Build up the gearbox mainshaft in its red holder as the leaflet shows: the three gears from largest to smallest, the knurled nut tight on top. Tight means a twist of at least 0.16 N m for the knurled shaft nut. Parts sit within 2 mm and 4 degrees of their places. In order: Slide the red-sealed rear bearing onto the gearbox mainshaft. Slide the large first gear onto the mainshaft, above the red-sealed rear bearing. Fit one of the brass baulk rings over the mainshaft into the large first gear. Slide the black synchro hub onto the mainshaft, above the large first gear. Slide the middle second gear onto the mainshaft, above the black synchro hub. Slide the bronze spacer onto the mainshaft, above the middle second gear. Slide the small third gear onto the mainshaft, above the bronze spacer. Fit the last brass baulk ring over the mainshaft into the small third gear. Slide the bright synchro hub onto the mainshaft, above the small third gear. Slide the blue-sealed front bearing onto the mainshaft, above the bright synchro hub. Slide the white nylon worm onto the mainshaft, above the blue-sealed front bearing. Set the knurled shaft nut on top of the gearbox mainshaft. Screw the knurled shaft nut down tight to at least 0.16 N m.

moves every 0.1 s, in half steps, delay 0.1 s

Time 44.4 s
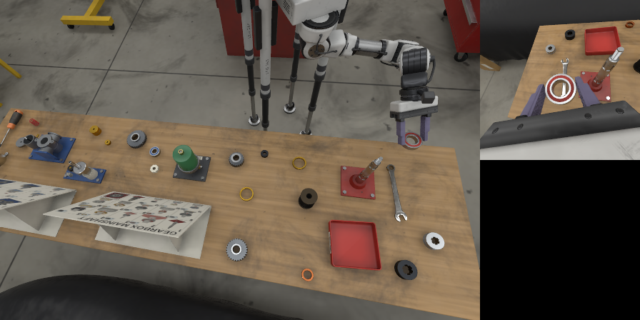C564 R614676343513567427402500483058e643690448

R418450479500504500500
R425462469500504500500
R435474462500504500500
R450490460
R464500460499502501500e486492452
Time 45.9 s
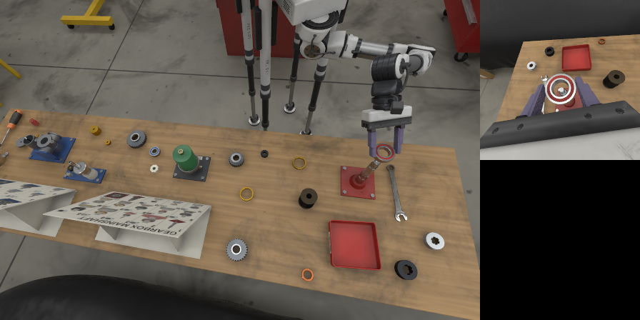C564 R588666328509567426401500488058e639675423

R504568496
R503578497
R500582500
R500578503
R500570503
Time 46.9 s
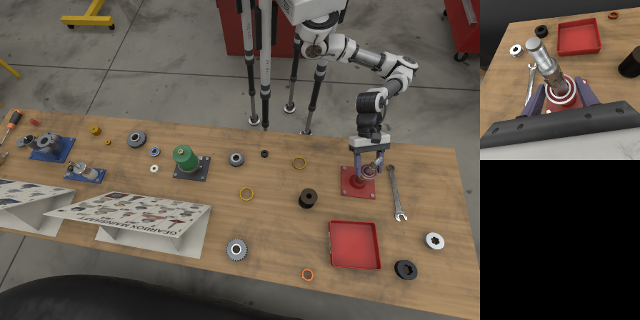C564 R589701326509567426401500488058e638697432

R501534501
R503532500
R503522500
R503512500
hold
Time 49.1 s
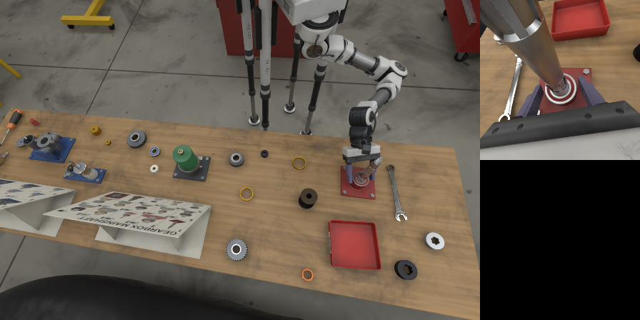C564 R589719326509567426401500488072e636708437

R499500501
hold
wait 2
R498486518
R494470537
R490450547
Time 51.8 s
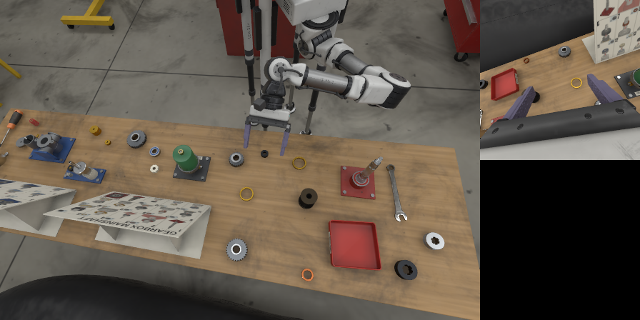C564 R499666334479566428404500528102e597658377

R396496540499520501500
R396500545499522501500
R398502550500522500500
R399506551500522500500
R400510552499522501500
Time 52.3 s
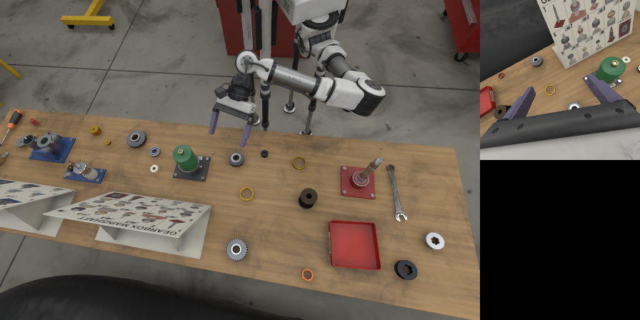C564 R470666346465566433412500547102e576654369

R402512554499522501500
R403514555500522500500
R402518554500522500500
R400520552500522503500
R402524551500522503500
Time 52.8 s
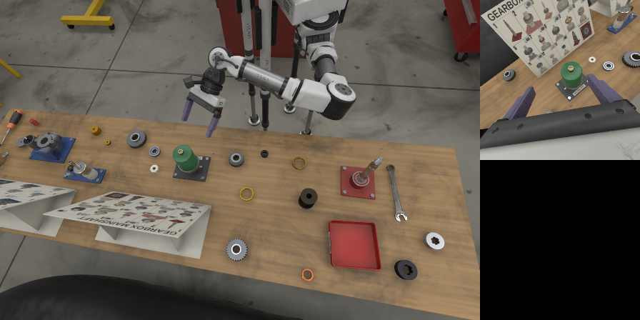C564 R443670360452566442423501564102e555653366

R402528548499524501500
R402530545499524501500
R402530543501522501500
R402532540501520501500
R401536538499520501500
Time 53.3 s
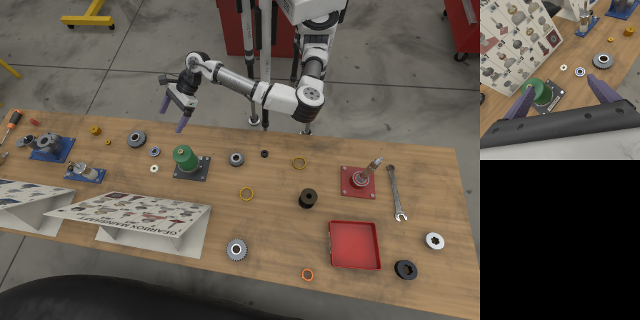C564 R416678372441565453438500578102e534657368

R402540537499520501500
R403542533500520503500
R405544531500520503500
R405548528500518503500
R408552526499516501500
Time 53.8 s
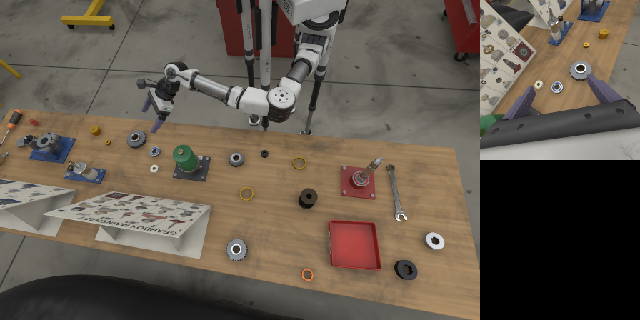C564 R389689382433565464453500588102e514663374

R411554523499516501500
R422556517500514503500
R433556512501512501500
R448552506500510500500
R460548502499508501500
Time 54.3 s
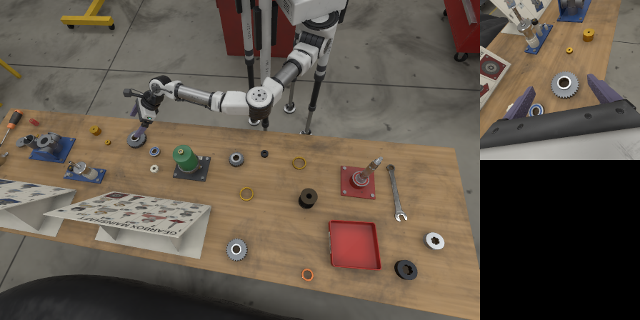C564 R369703387429565472464500593102e498672383

R475540500
R484530498
R492518497
R496508499
hold
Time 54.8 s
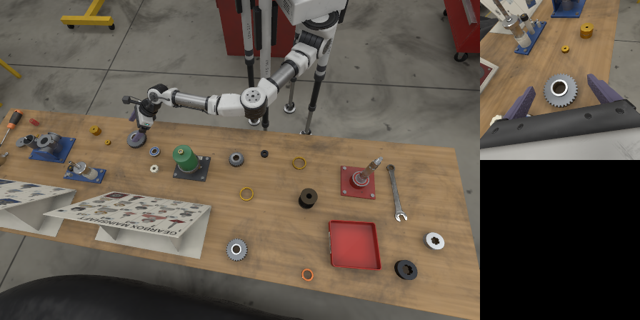C564 R362713387428564475467500594102e493677387

hold
R493516493500502500497
R487530487
R487534487
R492528491
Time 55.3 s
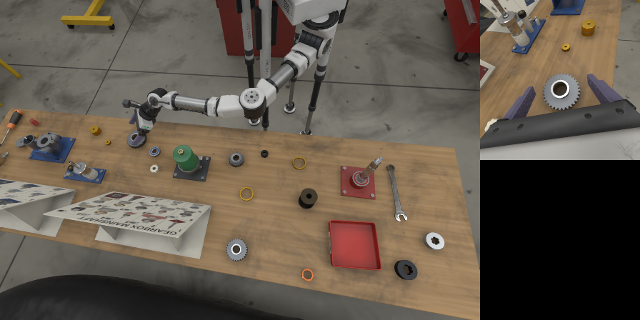C564 R360718386428564475468500595102e492679388

R496526496
R497528497501500501500
R499526499
R500522500
R500512500
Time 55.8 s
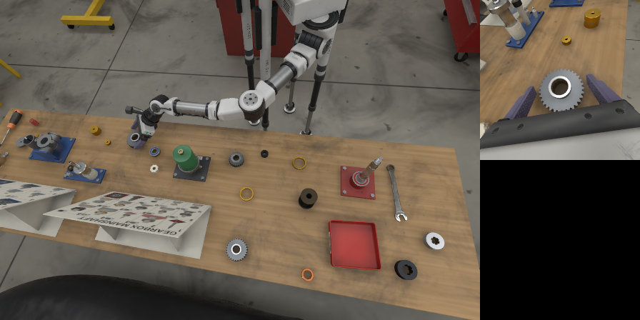C564 R359725385427564476468500595099e491683390

hold
hold
R500500500500500500460
R500500500500500500460
R500500500500500500460
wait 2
R499500501500500500460
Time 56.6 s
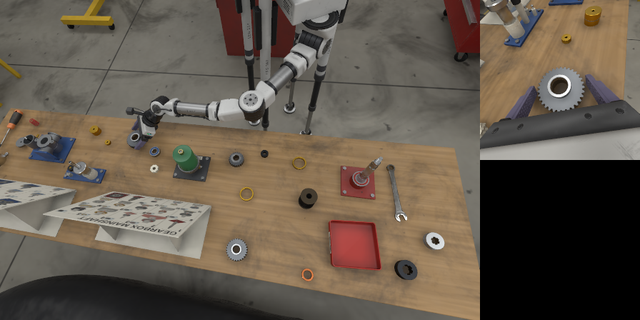C564 R359726384427564476468500595088e491684390

R499500501500500500490
R499500501500500500490
R500500500500500500490
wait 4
R503478500
R510454502
R528432498
R552426496
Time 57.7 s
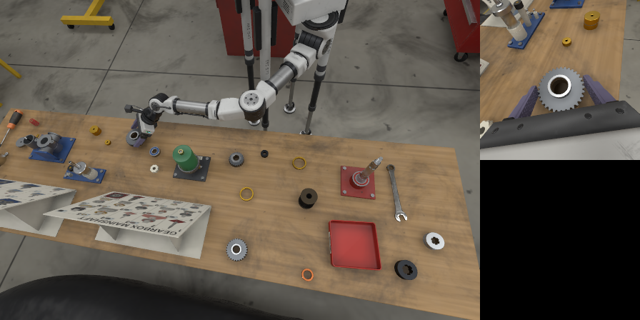C564 R360722385428565476468499595087e492682389

R574430492500498500500
R584432491
R589434491500498500500
R592438491500498500500
R593440490500496500500
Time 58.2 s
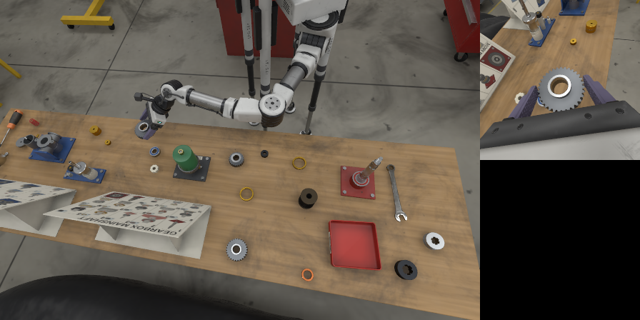C564 R382703383428565475466499594087e508674376

R594442487500494500500
R596444487500494500500e578470471
R598446486499492501500e582466476
R598448483499492501500
R599452481500490500500
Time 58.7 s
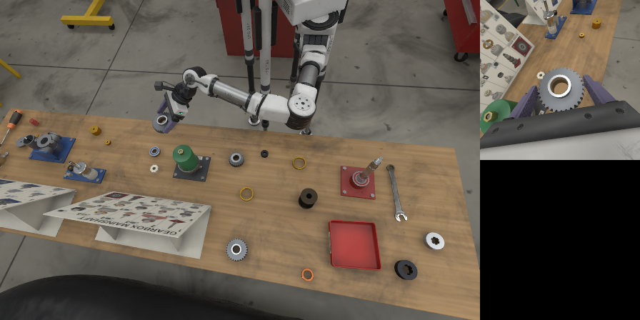C564 R408688380429564470461500592087e530666367

R601454480500488500500
R602458479500488500500
R602460476500486500500
R602464473500484500500
R604470469499484501500
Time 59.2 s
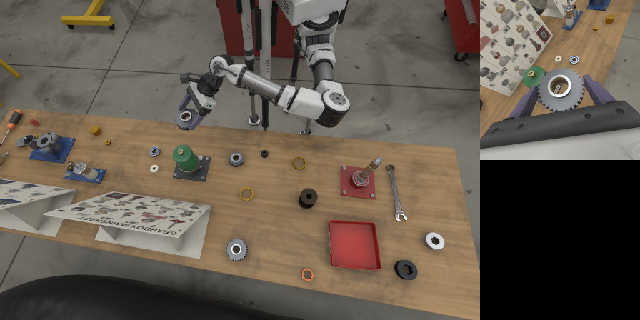C564 R435677374434565463451500587087e553660365

R605474467499482501500
R607480466501480501500
R607482463501478501500
R608486462500478500500
R607486460500478500500
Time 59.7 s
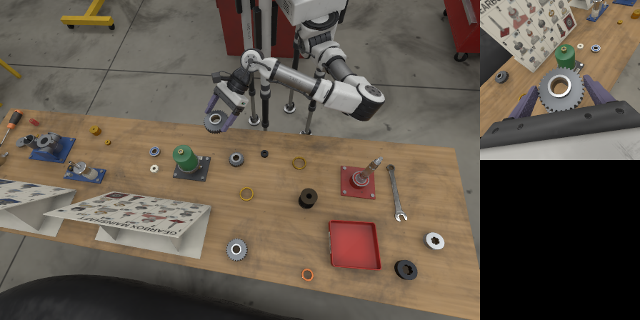C564 R464672366441565452436499577087e578660368

R608488462500476500500
R608490462499474501500
R608492462499474501500e580520542
R608492462500472500500
R611492462500472500500
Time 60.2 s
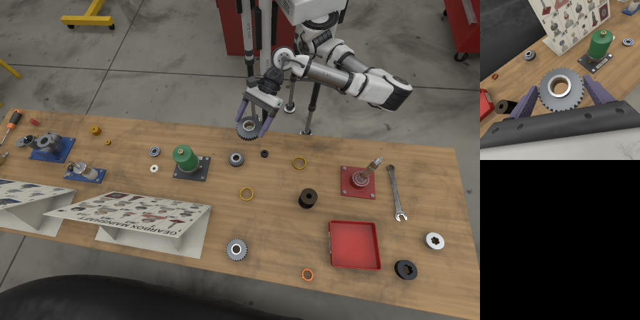C564 R493671356453565440421500561087e601663378

R611492465499472501500
R611490465499472501500
R611488467500470500500
R612486469500470500500
R611486470497472500500
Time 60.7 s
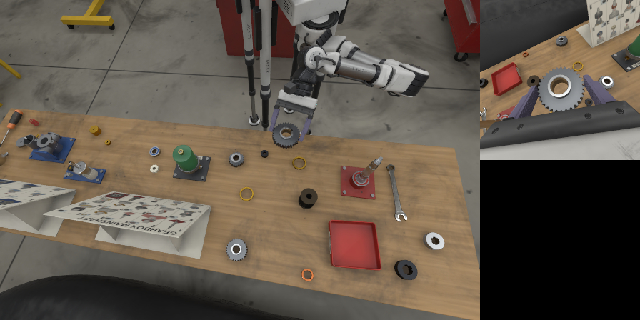C564 R523669347471565430407500538087e620667393

R612486472497472500500
R612486472500472500500e540518556
R611486473500472500500
R609488472499474501500
R611488473497474500500
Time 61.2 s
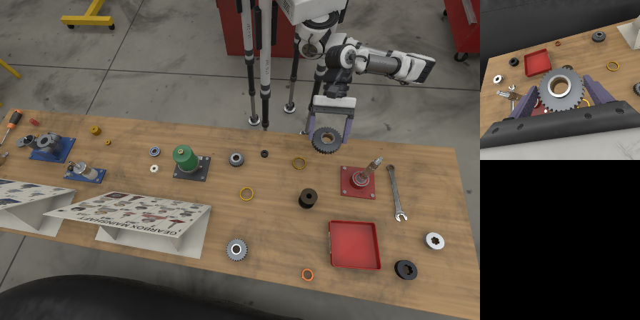C564 R553667340490565425401500513087e632671409

R608488473499476499500
R598490474500478500500
R587492474500482500500
R572496477499486499500
R560500478497488500500
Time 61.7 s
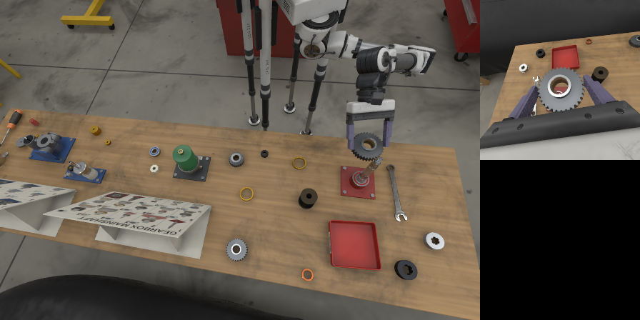C564 R580665333505565424400500493087e638674421

R541504479499492501500
R526506483500496500500
R511504489
hold
hold
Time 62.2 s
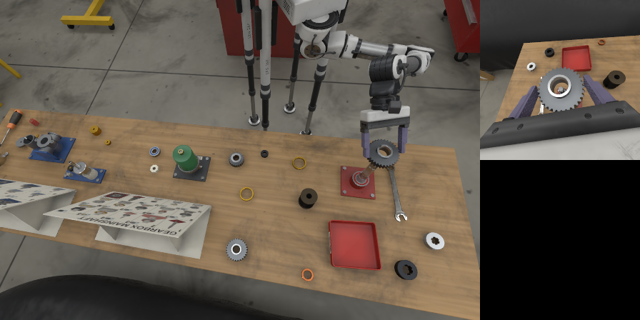C564 R588667328509565425401500488087e639676424

R499496501
hold
R499496501497500500500
R500496503
hold
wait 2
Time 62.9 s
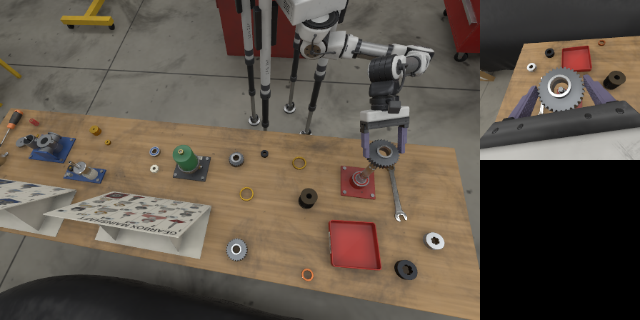C564 R588668328509564424401500488087e639676424

hold
R499494501
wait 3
R503512497
R504532493
R504552493
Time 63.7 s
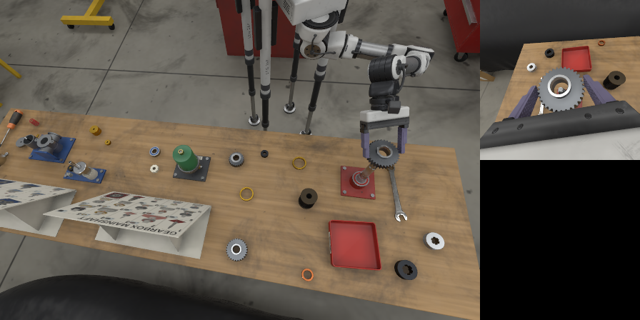C564 R588669328509564424401500488087e639677424

R501564496
R500572500
R500576503
R500572503
R500562503
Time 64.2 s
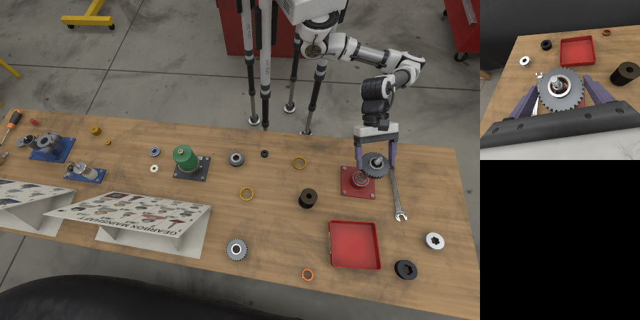C564 R589687326509564424401500488087e639689429

R499550504
R499538504
R500528503
R499522501
R500524503
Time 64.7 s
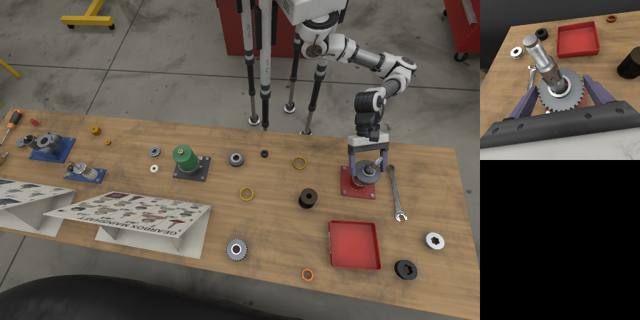C564 R589700327509564424401500488087e638699433

R499528501
R499526501
R499518501
R499510501
hold
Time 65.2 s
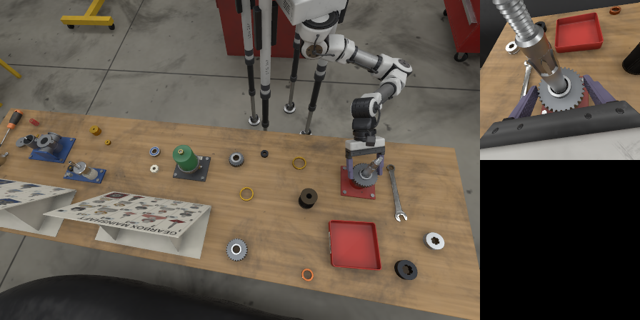C564 R589708327509564424401500488087e637703435

hold
hold
R499510501
R500524500
R500526500
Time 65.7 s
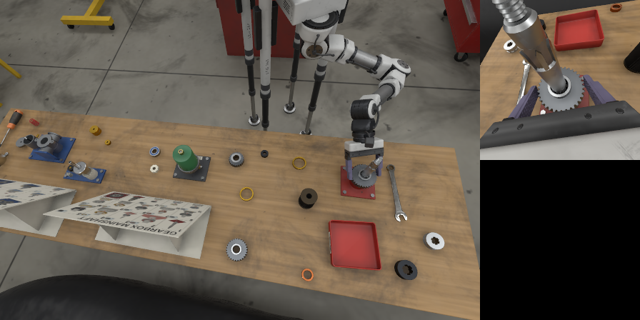C564 R589711327509564424401500488087e637704436

R500518500
R499508501
hold
hold
R499508499504500499515
R499506499
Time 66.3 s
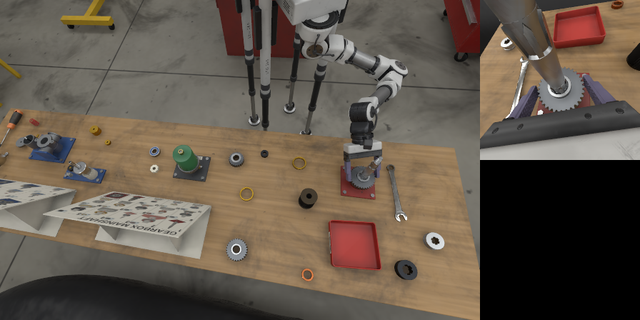C564 R589713326509563423401499488087e636707438

hold
hold
hold
R500504500
hold
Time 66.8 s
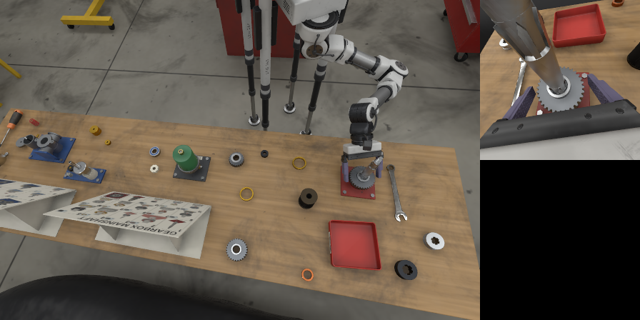C564 R588714326509564424401500488102e636707437

hold
hold
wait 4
R500490520
R497482537500502500500
R492478541500510500500
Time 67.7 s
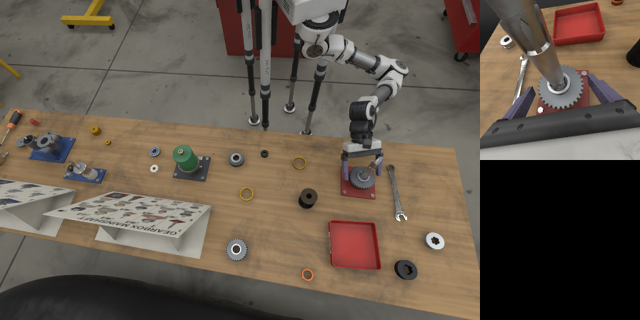C564 R588713329509565424401500488102e636707438

R491480537500518500500
R491482534501526501500
R488482534501534501500
R481478538501536501500
R475476541501536501500
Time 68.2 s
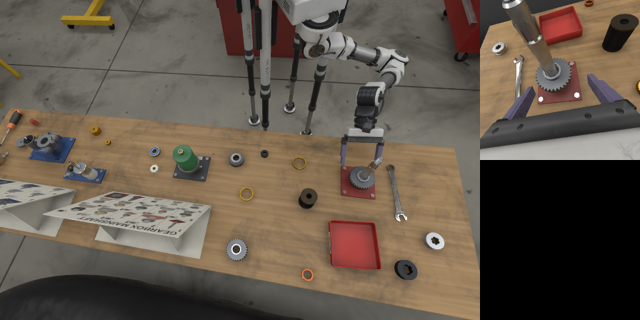C564 R585708339492565424401500511102e638705449

R464476538501536501500
R453476532503536500468
R440480525503538500500
R430486517501538501500
R425496515500536500500
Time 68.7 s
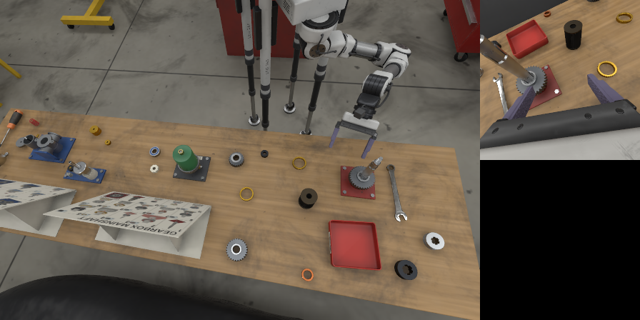C564 R573701348467566432410500544101e640701454

R419504515500536500500
R414514514503536500500
R412524513503536500500
R419536509500532500500
R429544505500526500500
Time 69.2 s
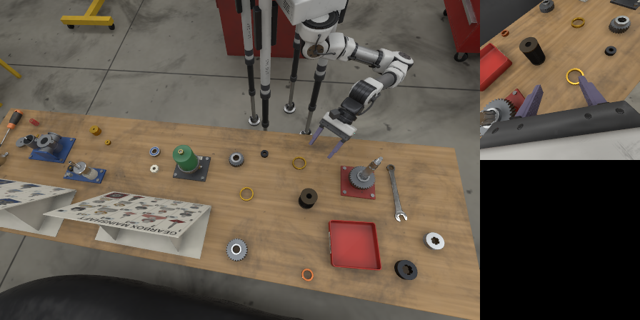C564 R552704351449567446428500569070e639701442

R446546502500518500500
R463546497500512500500
R477540497500508500500
R487530496
R494518497
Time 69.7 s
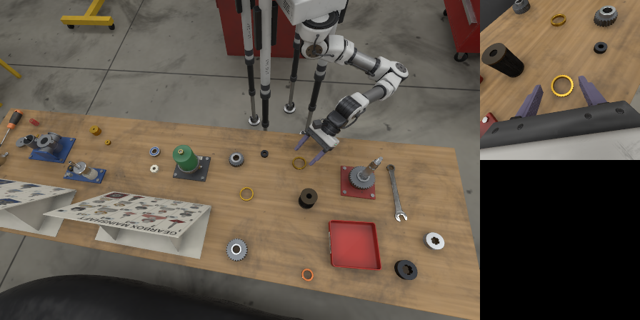C564 R538717351440567456440500580070e635707435

R499508499
hold
hold
R492510494500500500497
R483520488
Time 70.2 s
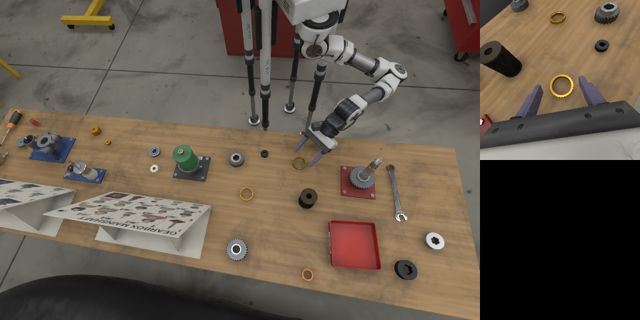C564 R538719350441567455440500580070e635708435

R486524489
R492524494
R496522496
R499518499
R500510500
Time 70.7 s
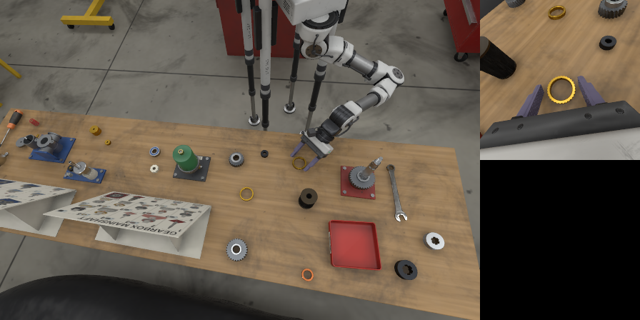C564 R535725348440567456440500580067e633711433

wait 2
R500500500500500500460
R500500500500500500460
R500500500500500500460
hold
R500500500500500500460
R500500500500500500490
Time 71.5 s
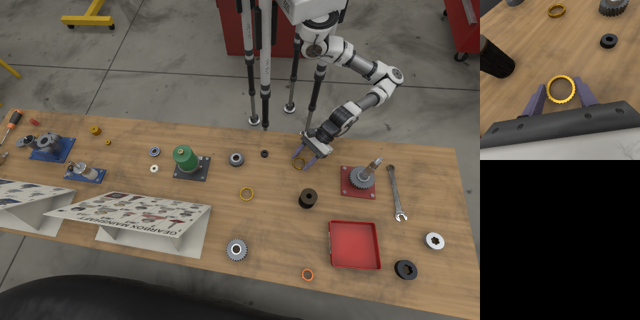C564 R535725348441567455440500580055e633712433

R500500500500500500490
R500500500501500501490
hold
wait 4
R500480500e500496492
R501456499500498500500
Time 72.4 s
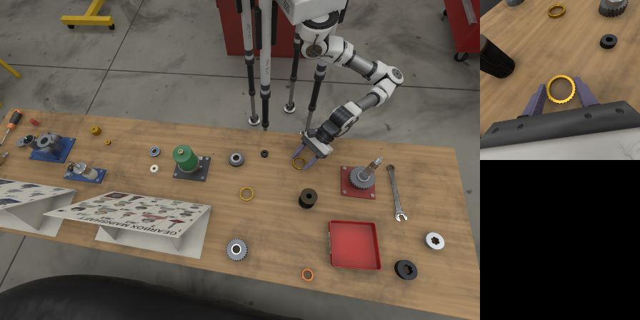C564 R535725348440567456440500580054e633712433

R510436496499488499500
R521424490499478499500
R531418486500472500500
R540418484500468500500
R544420482500464500500
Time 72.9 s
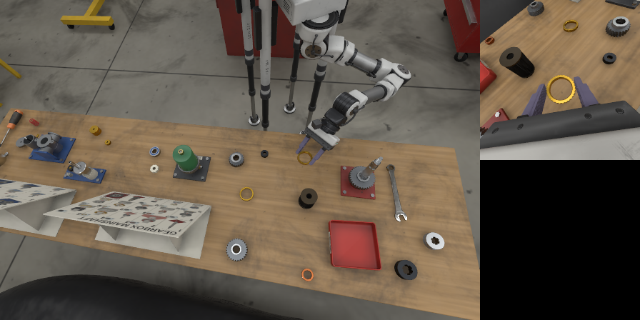C564 R540708346448567448429500571054e635703429

R547424485500464500500
R548428486500464500500
R550432488499464499500
R552432491499464499500
R557434492500464500500
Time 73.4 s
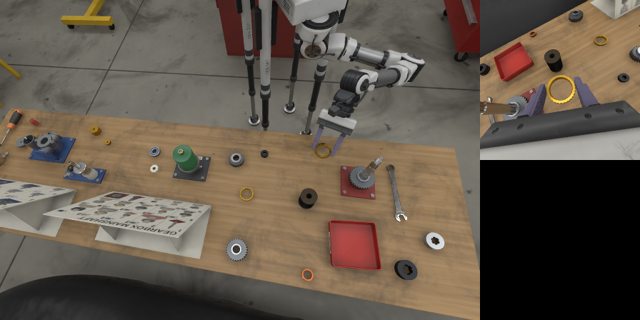C564 R553688343468567433410500543054e639687427

R564436494500464500500
R568438492499464499500
R575442485499466499500
R580448476500468500500
R577462467500470500500
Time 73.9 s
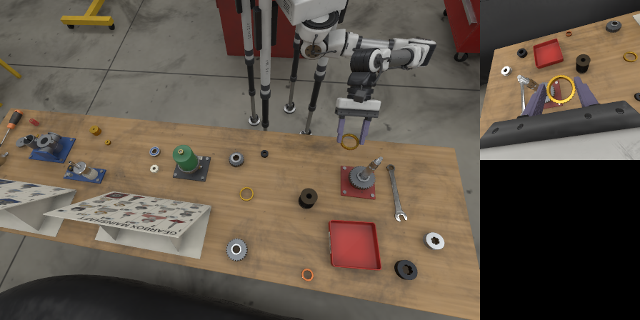C564 R571671341492567426401500511054e641672430

R567476460499474499500
R553492457499480499500
R540506458500486500500
R524514465499492499500
R512516475
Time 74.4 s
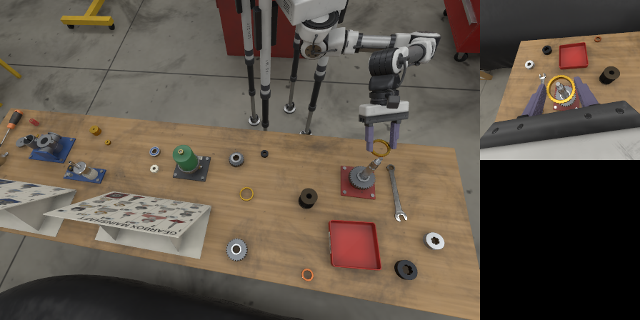C564 R586666332507567426400500491054e640667429

R503510486500498500500
R500504494
hold
hold
R500520500
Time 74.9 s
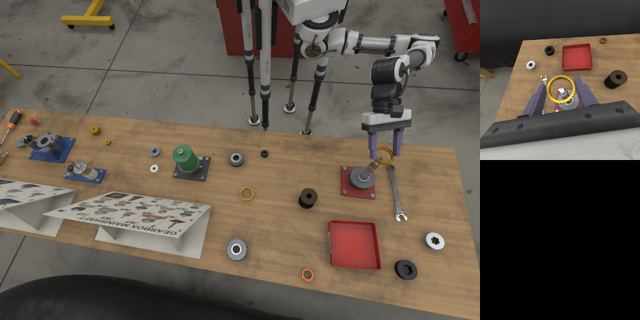C564 R589668327509567426401500488054e640668427

R500542497e503532503
R501562499e504546507
R500576500
R500586500
R500588500
